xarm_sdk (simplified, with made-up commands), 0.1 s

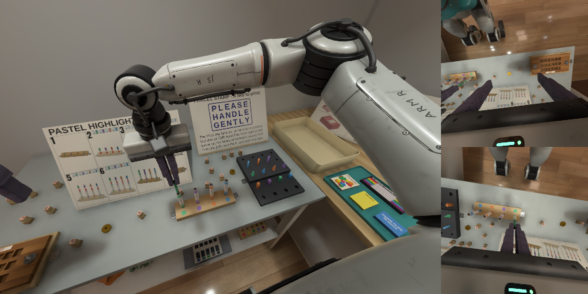R 428 18 962, 0 0 -100, 2 100 0, 6. L 380 315 1093, 0 0 -100, 0 100 0, 128. Base. Head -19 42. Camera 149 -27 1312, 70 -24 -67, -33 -95 0
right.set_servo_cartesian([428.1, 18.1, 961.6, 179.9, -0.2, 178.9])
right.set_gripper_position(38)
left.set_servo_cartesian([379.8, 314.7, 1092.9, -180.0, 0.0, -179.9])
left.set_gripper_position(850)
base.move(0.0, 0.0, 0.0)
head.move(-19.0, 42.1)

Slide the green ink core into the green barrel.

right.set_servo_cartesian([428.1, 18.0, 959.6, 179.8, -0.1, 179.0])
right.set_gripper_position(0)
left.set_servo_cartesian([379.8, 314.8, 1093.0, -180.0, 0.0, -179.9])
base.move(-0.1, 0.1, 0.0)
head.move(-18.8, 42.0)
